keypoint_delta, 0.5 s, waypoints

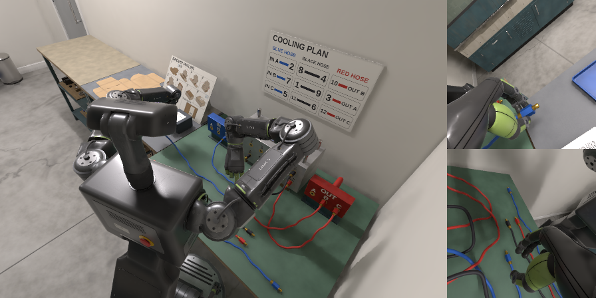R 84 764 624, 11 99 9, -7 10 -99, 30, tips 15 24 124, 24 69 125, 6 69 125, -10 41 66, -22 39 60. L -326 825 991, 0 100 9, 76 -6 65, 9, tips 16 -34 123, 24 -60 125, 7 -58 125, -10 -43 56, -22 -41 51. Base. Camera 922, 1 70 71, 100 -2 0

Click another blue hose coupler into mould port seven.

R500549477516503479484500497t500499500i500500500m500500500r500500500l500500500 L501500500492500493506499505t503473489i497516494m499512494r500500500l500500500
